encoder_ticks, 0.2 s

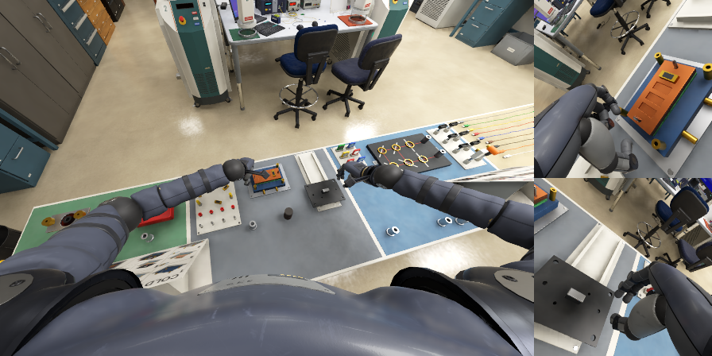R joints 38 67 -71 105 34 -36 47, 489 -318 98, 0 0 -100, 98 21 0, 23, tips 15 28 124, 24 66 126, 6 66 125, -10 40 66, -21 39 59. L joints 40 28 -72 92 16 -61 59, 536 72 65, -1 0 -100, -98 18 1, 24, tips 16 -20 107, 17 -74 107, 6 -44 74, -10 -40 64, -21 -39 59. Torso joints 888. Base. Head 0 59. Camera 119 -1 734, 52 0 -85, -1 -100 0
2475,2811,1236,3238,2433,1640,2579,23,15,28,124,24,66,126,6,66,125,-10,40,66,-21,39,59,2504,2364,1228,3090,2226,1356,2718,24,16,-20,107,17,-74,107,6,-44,74,-10,-40,64,-21,-39,59,888,0,0,2048,2044,2715

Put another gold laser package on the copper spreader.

2475,2811,1236,3238,2432,1640,2579,23,14,28,124,24,65,125,6,66,125,-10,40,66,-21,39,59,2513,2444,1213,3122,2297,1446,2616,24,16,-19,107,17,-74,107,6,-44,74,-10,-40,66,-21,-39,59,888,0,0,2048,2044,2715
